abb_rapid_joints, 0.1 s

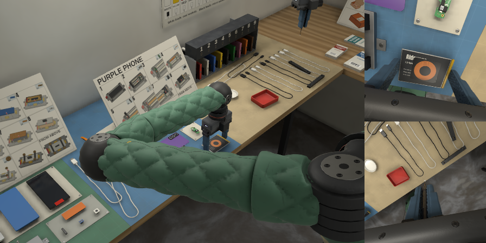R joints 124 71 -123 105 -80 87 49, 714 -527 305, 0 0 -100, -32 -95 0, 9. L joints 77 29 -97 110 74 -81 87, 651 -15 24, 0 0 -100, 7 -100 0, 89. Torso joints 737. Base. Camera -91 758 994, 59 -49 -64, -64 -77 0
T_ROB_R: MoveAbsJ [124.4,70.9,-122.7,104.5,-79.9,87.1,48.8], vmax, fine, tool0;
T_ROB_R: g_MoveTo 8.5;
T_ROB_L: MoveAbsJ [77.1,29.0,-97.2,110.2,74.2,-81.4,87.4], vmax, fine, tool0;
T_ROB_L: g_MoveTo 89.4;
Set_torso [736.9];
Set_base [0.0,0.0,0.0];

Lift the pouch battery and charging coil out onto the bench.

T_ROB_R: MoveAbsJ [124.4,70.9,-122.8,104.5,-79.9,87.1,48.7], vmax, fine, tool0;
T_ROB_R: g_MoveTo 0.4;
T_ROB_L: MoveAbsJ [76.5,28.9,-97.5,109.8,73.6,-81.0,87.3], vmax, fine, tool0;
T_ROB_L: g_MoveTo 86.7;
